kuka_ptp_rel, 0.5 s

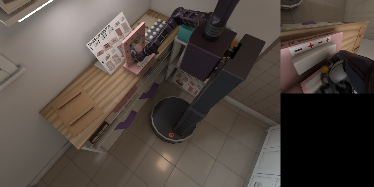R joints 66 28 -112 99 13 -48 -8, 504 -36 875, 76 -30 -58, -2 88 -48, 10, tips 13 23 103, 13 55 105, 6 36 61, -8 34 54, -18 33 49. Torso joints 779. Base. Camera -22 556 1817, 29 -32 -90, -79 -61 -4

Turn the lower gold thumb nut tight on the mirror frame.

PTP_REL {A1 -31.03, A2 11.85, A3 36.84, A4 -8.66, A5 -28.05, A6 46.08, A7 19.38}
GRIP(0.0)
SET_thumb({thumb_x -0.4, thumb_y -6.2, thumb_z 3.3})
SET_index({index_x -0.8, index_y 4.8, index_z 3.5})
SET_middle({middle_x 0.1, middle_y 0.1, middle_z -4.1})
SET_ring({ring_x 0.1, ring_y -0.9, ring_z -2.3})
SET_little({little_x 0.2, little_y 0.3, little_z -2.5})
